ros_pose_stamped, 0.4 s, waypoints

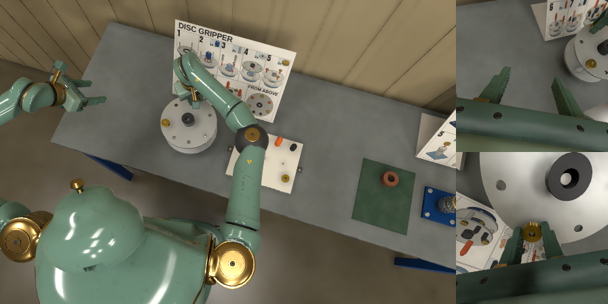R 575 -51 993, -1 -1 -100, -53 85 0, 28. L 506 251 1109, 50 -41 -76, -63 -78 0, 66. Base. Camera 106 -219 2007, 28 3 -96, 13 -99 1
right_pose: {position: {x: 0.5749, y: -0.0509, z: 0.9930}, orientation: {x: 0.274, y: -0.962, z: 0.002, w: 0.004}}
right_gripper: {position: 0.0283}
left_pose: {position: {x: 0.5057, y: 0.2511, z: 1.1087}, orientation: {x: 0.884, y: -0.315, z: 0.325, w: 0.113}}
left_gripper: {position: 0.0656}
base: {forward: 0.0000, left: 0.0000, turn_left: 0.000}

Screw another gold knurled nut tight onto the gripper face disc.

right_pose: {position: {x: 0.5749, y: -0.0495, z: 0.9929}, orientation: {x: 0.328, y: -0.945, z: 0.004, w: 0.002}}
right_gripper: {position: 0.0383}
left_pose: {position: {x: 0.5055, y: 0.2514, z: 1.1087}, orientation: {x: 0.884, y: -0.315, z: 0.325, w: 0.113}}
base: {forward: 0.0001, left: 0.0001, turn_left: 0.000}
